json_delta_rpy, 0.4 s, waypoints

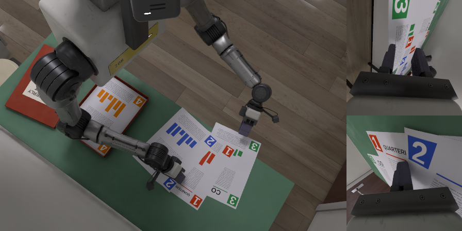R 442 -129 796, 67 10 -74, -73 -11 -68, 0. L 503 190 818, 28 -78 -56, 19 -52 83, 36. Base. Camera 488 -330 2161, -17 26 -95, 73 68 6

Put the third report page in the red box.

{"right": {"position": {"x": -1.3, "y": -0.5, "z": -2.9}, "rotation": {"roll": -0.1, "pitch": 0.4, "yaw": 0.0}}, "left": {"position": {"x": -6.4, "y": -8.4, "z": -27.8}, "rotation": {"roll": -1.5, "pitch": -0.6, "yaw": -3.0}}, "base": {"forward": -0.2, "left": 0.0, "turn_left": 0.0}}
